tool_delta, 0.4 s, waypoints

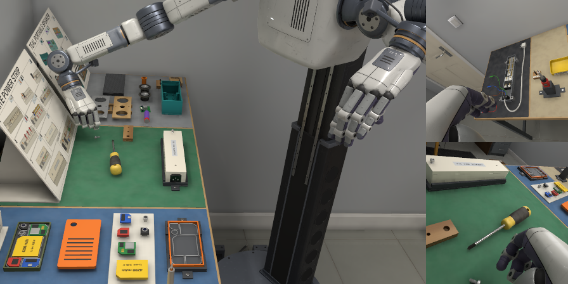R -308 803 1447, 15 98 9, 61 -2 -79, 9, tips 18 29 107, 18 65 108, 6 43 74, -10 40 66, -21 39 59. L 284 380 772, 0 100 0, 78 0 62, 96, tips 15 12 123, 21 -106 124, 4 -106 125, -13 -107 122, -28 -104 102. Base. Camera 846, 5 49 87, 100 -10 0

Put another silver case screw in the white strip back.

R503504543497497499499t500500500i500499500m500500500r500500500l500500499 L500500500 B500500500
